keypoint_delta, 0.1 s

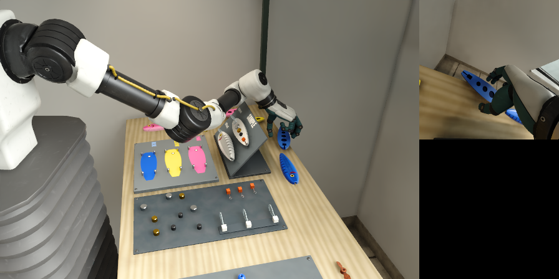R 227 623 1013, -1 100 0, 100 1 -3, 60, tips 15 9 124, 24 84 125, 6 85 125, -10 40 66, -21 39 60. Base. Camera 646, -2 53 85, 100 4 0

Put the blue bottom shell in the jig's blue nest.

R505511496498500510505500492t500500500i500500500m500500500r500500500l500500500 B500500500
